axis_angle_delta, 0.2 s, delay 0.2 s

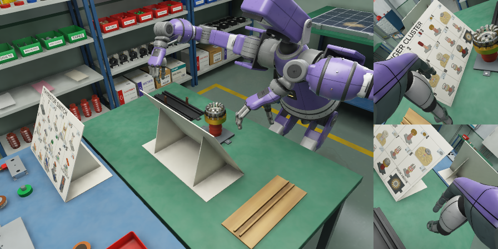R 436 -437 202, 0 0 -100, 91 42 0, 11, tips 15 29 124, 15 66 126, 7 44 74, -10 40 66. L 420 99 210, 1 -1 -100, -74 67 -1, 94, tips 15 8 124, 21 -101 126, 4 -101 125, -13 -102 122. Base. Camera 1094 594 794, -49 -65 -58, -76 64 -7

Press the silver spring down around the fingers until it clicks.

right position: 0.0 0.0 0.0; rotation: -0.96 0.18 -0.19 0.1; gripper: 1.0; thumb: 0.0 0.0 0.0; index: 0.0 0.0 0.0; middle: 0.0 0.0 0.0; ring: 0.0 0.0 -0.1
left position: 2.0 10.2 -0.5; rotation: 0.04 0.01 1.00 15.0; gripper: 9.4; thumb: 0.0 -0.1 0.0; index: 0.0 0.0 0.0; middle: 0.0 0.1 0.0; ring: 0.0 0.0 0.0
